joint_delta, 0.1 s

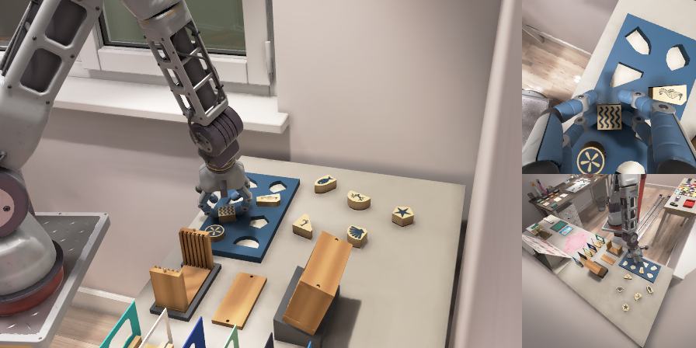R joints -32 32 131 68 22 -45, 627 305 39, -7 37 -93, 98 20 1, 27, tips 18 -23 146, 18 20 145, -18 24 146, -18 -24 146. Torso joints 360. Base. Camera 847 -755 785, -11 84 -53, 99 9 -6

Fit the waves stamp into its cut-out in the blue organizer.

R501503500505499493501t500500501i500501500m500496499r500504499 B500500500
